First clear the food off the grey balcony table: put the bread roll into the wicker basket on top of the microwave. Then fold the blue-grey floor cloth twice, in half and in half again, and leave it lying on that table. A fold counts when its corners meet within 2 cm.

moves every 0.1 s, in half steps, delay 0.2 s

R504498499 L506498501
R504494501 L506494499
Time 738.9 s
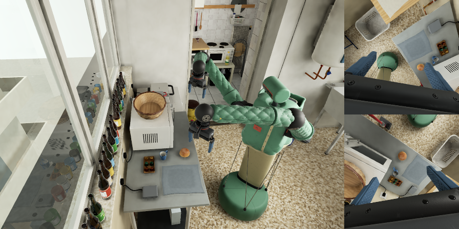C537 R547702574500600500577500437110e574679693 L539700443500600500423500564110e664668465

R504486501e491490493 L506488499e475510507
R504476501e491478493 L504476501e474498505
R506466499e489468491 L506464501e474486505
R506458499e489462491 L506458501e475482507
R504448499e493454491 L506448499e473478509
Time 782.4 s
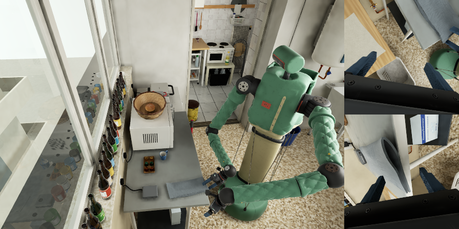C537 R566844478425564484562577514080e597822613 L562804415474594522562499578110e695705406

R502492502
hold
hold
R502496502500500500460
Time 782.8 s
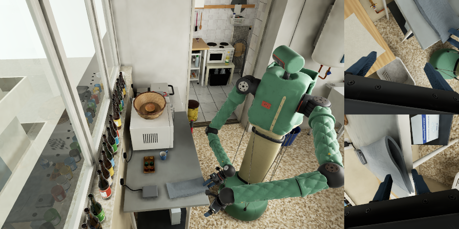C537 R566843478425564484563577514045e597822612 L562804415474594522562499578110e695705406

R500496502500500500460
R500498500500500500476
hold
hold
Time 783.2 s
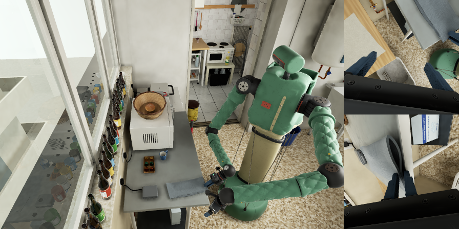C537 R565842478424564484562577513006e597822612 L562804415474594522562499578110e695705406

hold
hold
R506508503
R504502501501500492500
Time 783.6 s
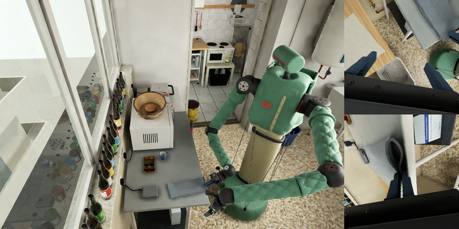C537 R565842478423562484561578514006e597822612 L562804415474594522562499578110e695705406

R494472501503500479500e487494479
R484440498506500465500e477490465
R469418494507500459500
R463414493507500461500
R455418492507500463500
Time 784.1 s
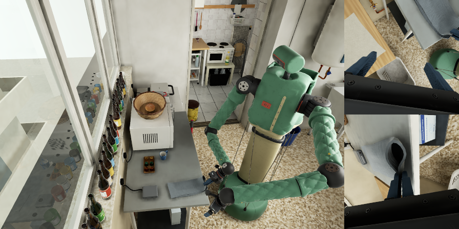C537 R563834478435574486573567516005e593820607 L562804415474594522562499578110e695705406

R448424490507500461500
R442436489509502461500
R438444490509502461500
R434456488507500461500
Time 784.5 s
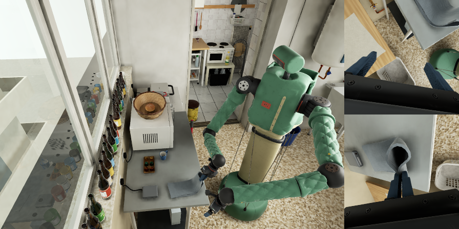C537 R553819475458590491588543519005e587817595 L562804415474594522562499578110e695705406

R432468487507500461500e457462431
R430484487507500463500e423442451
R428494487509500463500e401428468
R426506489507500461500e412430471
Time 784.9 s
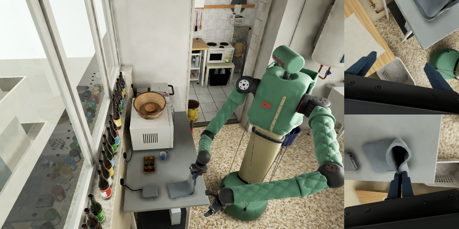C537 R539811472484599497596516521005e578809584 L562804415474594522562499578110e695705406

R430518489507500459500e433436462
R436534490507500461500e441438461
R442544489507500463500e439432463
R446554491507502463500e435426462
